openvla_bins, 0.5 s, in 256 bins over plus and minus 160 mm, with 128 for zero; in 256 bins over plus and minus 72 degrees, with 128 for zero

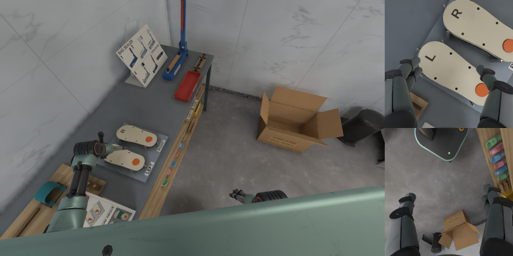R 222 328 648, -1 49 87, -63 -68 37, 126, tips 0 -75 146, 12 74 147, -12 74 147. L -416 114 835, -8 13 99, 99 -13 10, 108, tips 0 63 145, 12 -62 147, -12 -61 147. Base. Camera 1678, 0 -54 -84

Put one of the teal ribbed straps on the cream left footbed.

128 128 128 128 128 128 255 128 128 128 128 128 128 128 128 128 67 183 85 121 113 93 219 128 128 128 128 128 128 128 128 128 128 128 128
